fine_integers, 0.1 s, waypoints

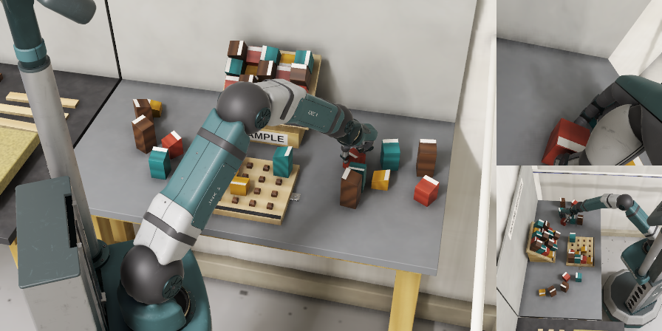R 612 401 43, -7 22 -97, 96 29 0, 23, tips 15 19 125, 15 72 125, 6 43 69. Base. Camera 52 -913 1270, 16 73 -66, 97 -25 -4
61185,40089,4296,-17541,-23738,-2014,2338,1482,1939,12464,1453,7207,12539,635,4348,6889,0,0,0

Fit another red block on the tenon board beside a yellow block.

61130,40017,4301,-17393,-23909,-1917,931,1582,2839,12364,1653,6407,12439,635,4347,6789,3,1,8
